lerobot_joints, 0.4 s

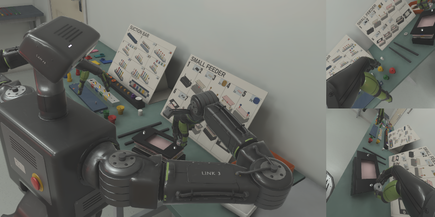R joints 89 52 -80 121 89 -62 9, 411 -94 927, 0 0 -100, 49 87 0, 20, tips 16 28 124, 24 62 125, 6 64 125, -10 43 56, -22 41 51. L joints 99 91 -80 126 94 -69 11, 380 329 966, 0 0 -100, -90 43 0, 96, tips 15 9 124, 21 -103 125, 4 -102 125, -12 -103 122, -28 -102 104. Torso joints 317. Base. Camera -315 -624 1563, 66 56 -50, 67 -74 5
{"right_j1.pos": 89.3, "right_j2.pos": 52.1, "right_j3.pos": -79.7, "right_j4.pos": 120.8, "right_j5.pos": 89.1, "right_j6.pos": -61.7, "right_j7.pos": 9.4, "right_grip.pos": 21, "right_thumb_x.pos": 15.6, "right_thumb_y.pos": 27.6, "right_thumb_z.pos": 124.4, "right_index_x.pos": 24.1, "right_index_y.pos": 62.1, "right_index_z.pos": 125.2, "right_middle_x.pos": 5.8, "right_middle_y.pos": 63.7, "right_middle_z.pos": 125.2, "right_ring_x.pos": -10.0, "right_ring_y.pos": 43.0, "right_ring_z.pos": 56.1, "right_little_x.pos": -21.9, "right_little_y.pos": 41.4, "right_little_z.pos": 51.3, "left_j1.pos": 98.7, "left_j2.pos": 91.0, "left_j3.pos": -79.6, "left_j4.pos": 125.9, "left_j5.pos": 94.1, "left_j6.pos": -69.2, "left_j7.pos": 11.3, "left_grip.pos": 100, "left_thumb_x.pos": 15.0, "left_thumb_y.pos": 8.5, "left_thumb_z.pos": 124.1, "left_index_x.pos": 20.7, "left_index_y.pos": -102.6, "left_index_z.pos": 125.2, "left_middle_x.pos": 4.0, "left_middle_y.pos": -102.5, "left_middle_z.pos": 124.9, "left_ring_x.pos": -12.2, "left_ring_y.pos": -102.9, "left_ring_z.pos": 121.5, "left_little_x.pos": -28.0, "left_little_y.pos": -101.8, "left_little_z.pos": 103.7, "t1.pos": 317.3, "forward.pos": 0.0, "left.pos": 0.0, "turn_left.pos": 0.0}

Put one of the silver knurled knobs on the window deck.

{"right_j1.pos": 89.3, "right_j2.pos": 51.6, "right_j3.pos": -79.8, "right_j4.pos": 122.1, "right_j5.pos": 88.1, "right_j6.pos": -61.7, "right_j7.pos": 11.2, "right_grip.pos": 6, "right_thumb_x.pos": 15.8, "right_thumb_y.pos": 36.9, "right_thumb_z.pos": 122.3, "right_index_x.pos": 23.1, "right_index_y.pos": 56.9, "right_index_z.pos": 123.9, "right_middle_x.pos": 5.7, "right_middle_y.pos": 59.7, "right_middle_z.pos": 123.3, "right_ring_x.pos": -10.1, "right_ring_y.pos": 43.0, "right_ring_z.pos": 56.1, "right_little_x.pos": -21.5, "right_little_y.pos": 41.5, "right_little_z.pos": 51.4, "left_j1.pos": 98.7, "left_j2.pos": 91.1, "left_j3.pos": -79.6, "left_j4.pos": 125.9, "left_j5.pos": 94.1, "left_j6.pos": -69.2, "left_j7.pos": 11.3, "left_grip.pos": 100, "left_thumb_x.pos": 15.0, "left_thumb_y.pos": 8.7, "left_thumb_z.pos": 124.4, "left_index_x.pos": 20.7, "left_index_y.pos": -102.6, "left_index_z.pos": 125.2, "left_middle_x.pos": 4.0, "left_middle_y.pos": -102.5, "left_middle_z.pos": 124.8, "left_ring_x.pos": -12.1, "left_ring_y.pos": -102.7, "left_ring_z.pos": 121.6, "left_little_x.pos": -28.1, "left_little_y.pos": -102.5, "left_little_z.pos": 103.6, "t1.pos": 317.3, "forward.pos": 0.1, "left.pos": 0.1, "turn_left.pos": 0.0}
